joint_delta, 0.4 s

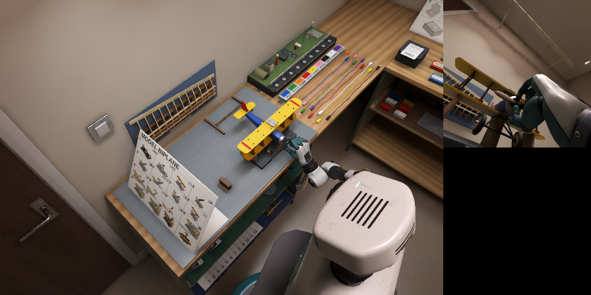R joints -20 43 46 -133 -88 -161, 300 -555 970, 96 -28 3, -3 -1 100, 8, tips 17 29 107, 19 59 108, 7 45 62, -10 43 56, -22 42 51. Torso joints 449. Base. Camera 105 239 2071, 31 -48 -82, -87 -49 -4

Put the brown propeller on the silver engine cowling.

R479502516511493493503t500498500i500502500m500500500r500499500l501500500 B500500500
